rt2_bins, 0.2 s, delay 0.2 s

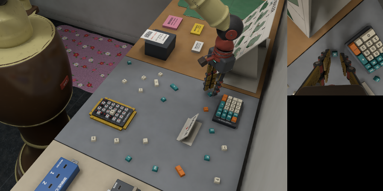R 778 138 39, 0 0 -100, 68 -74 0, 27. Base. Camera 708 -622 779, -18 65 -74, 96 27 0

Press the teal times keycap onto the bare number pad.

0 128 128 123 128 128 132 202 128 128 128
